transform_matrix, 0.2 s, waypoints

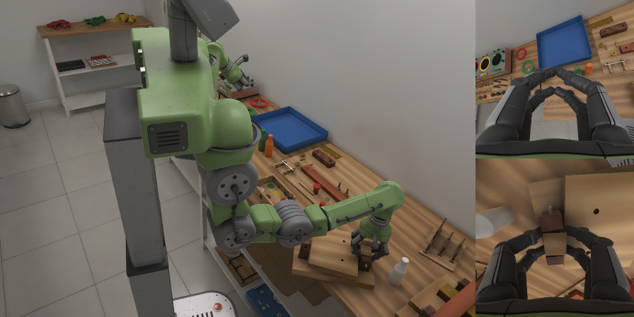R 569 -181 72, 1 0 -100, -82 57 -1, 27, tips 18 -21 145, 18 22 146, -18 23 146, -18 -21 145. L 352 550 359, 61 35 -71, 13 -93 -35, 0, tips 18 9 145, 18 -4 146, -18 -7 146, -18 7 146. Base. Camera -64 -740 961, 24 77 -59, 96 -27 4
right matrix: -0.572 -0.820 0.006 0.569 -0.820 0.572 -0.003 -0.181 -0.001 -0.006 -1.000 0.072; gripper: 0.027; thumb: 0.018 -0.021 0.145; index: 0.018 0.022 0.146; middle: -0.018 0.023 0.146; ring: -0.018 -0.021 0.145
left matrix: 0.781 0.125 0.611 0.352 -0.128 -0.927 0.353 0.550 0.611 -0.354 -0.708 0.359; gripper: 0.000; thumb: 0.018 0.009 0.145; index: 0.018 -0.004 0.146; middle: -0.018 -0.007 0.146; ring: -0.018 0.007 0.146
base: 0.000 0.000 0.000

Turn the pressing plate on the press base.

right matrix: -0.528 -0.849 0.005 0.569 -0.849 0.528 -0.003 -0.180 0.000 -0.005 -1.000 0.072; gripper: 0.013; thumb: 0.018 0.021 0.117; index: 0.018 -0.035 0.099; middle: -0.018 -0.035 0.099; ring: -0.018 0.035 0.100
left thumb: 0.018 0.006 0.145; index: 0.018 -0.001 0.145; middle: -0.018 -0.003 0.145; ring: -0.018 0.003 0.144
